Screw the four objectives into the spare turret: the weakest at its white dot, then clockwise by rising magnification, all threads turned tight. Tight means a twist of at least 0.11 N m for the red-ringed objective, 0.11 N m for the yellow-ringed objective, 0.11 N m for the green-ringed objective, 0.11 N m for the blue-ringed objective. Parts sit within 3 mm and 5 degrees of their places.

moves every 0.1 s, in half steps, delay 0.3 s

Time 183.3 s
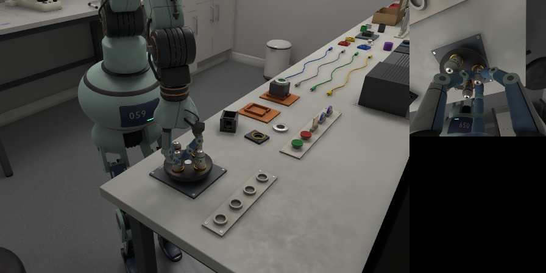C532 R483612413500600500400500497019t500483645i516506646m486512646e459492474

R498496502500524500500i480501491m512479489
R500496502500518500500i480502491m511479489
R500498502500516500500
R500498502500516500500i480503491m510478489
R500498502500516500500
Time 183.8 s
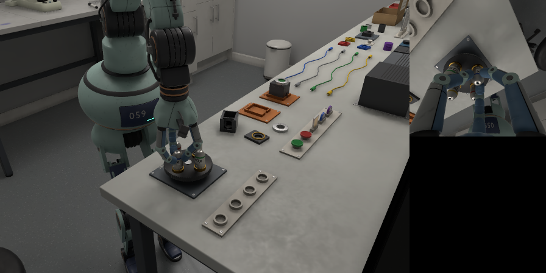C532 R483612413500600500404500529018t500483645i516504645m487513646e459492474

R500500500500494500500i481502492m509477490
hold
hold
R502500502
hold
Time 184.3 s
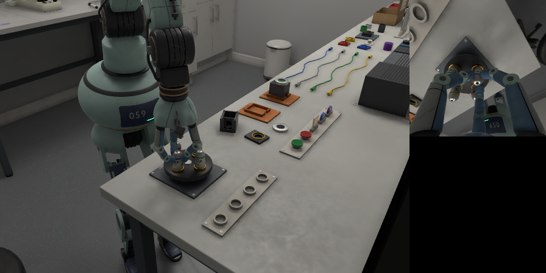C532 R482612413500600500406500533018t500483646i514507645m486512646e459492474

Rt500507497i492499497m507490495
Rt500499500i500499500m501500500
Rt500498500i503498500m498501500
Rt500496500i505500500m496501500
Rt500490500i511504500m489503500
Rt500477500i524511500m477509500
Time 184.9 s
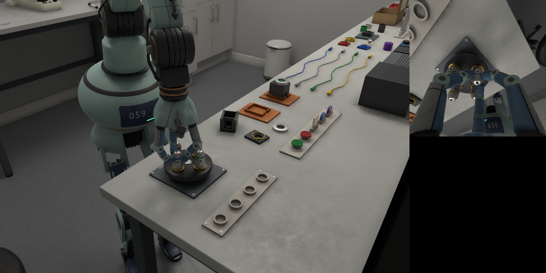C532 R482612413500600500406500533021t500481646i514511646m486514646e459492474

Rt500475500i525513500m476510500
Rt500482500i518510500m483508500
Ri508505500m486506500
Rm486505500
Rm485506501
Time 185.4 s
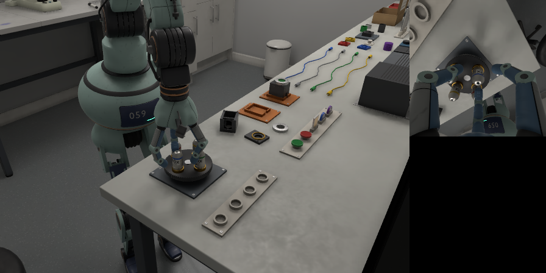C532 R483612412500600500406500533064t500458646i537521646m470520646e459492474

Rm483506501
Rm482507501
Rm480507501
R499498506m479508500
R499494506m478509500
R499482508m477509500
R498466511m477509500
R495444517498500498500m479509499
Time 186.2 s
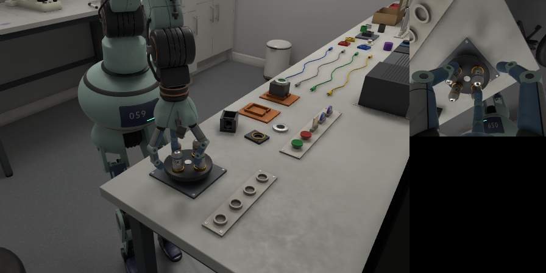C532 R483612412500600500406500533073t500453646i541523646m466521646e459492474

R491428522491500497500m494504500
R487422531485500494500m511497500
R482426539476500490500m515494501
R479434546474500488500
R480444550474500488500m507497500
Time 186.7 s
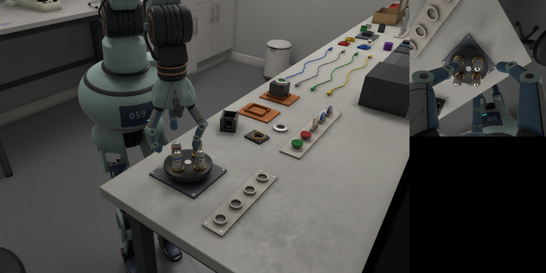C532 R482600415501600497406502533089t500453646i541523646m443530646e456485482

R481456546478500491500
R484468535489500496500
R491482522496500499500
hold
hold
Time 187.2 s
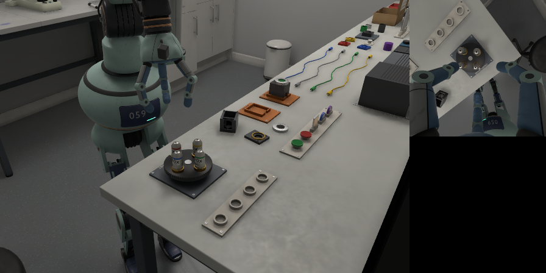C532 R477583426511596475407519531078t500453646i541523646m459524646e445472508

R500500500
hold
hold
hold
hold
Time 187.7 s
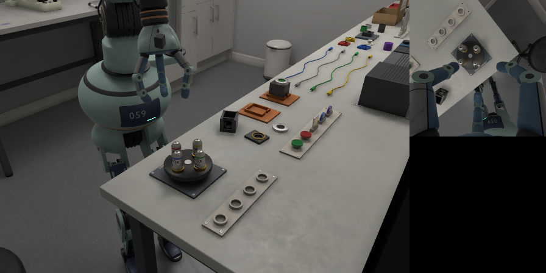C532 R476581429511596473407520531078t500453646i541523646m459524646e444470512

hold
hold
hold
hold
hold
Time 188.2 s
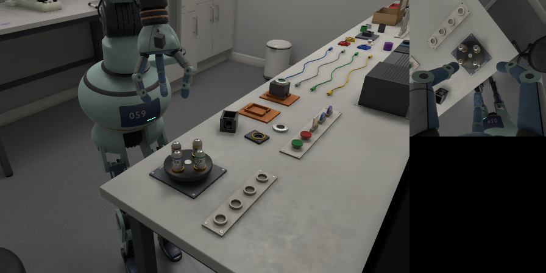C532 R476581429511596473407520531078t500453646i541523646m459524646e444470512

hold
hold
hold
hold
hold
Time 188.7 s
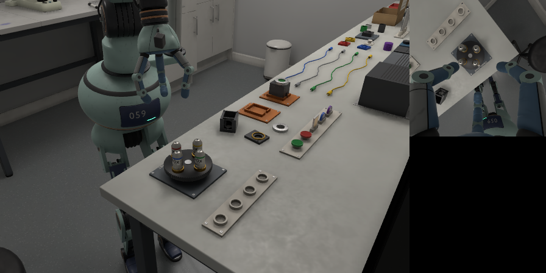C532 R476581429511596473407520531078t500453646i541523646m459524646e444470512

done
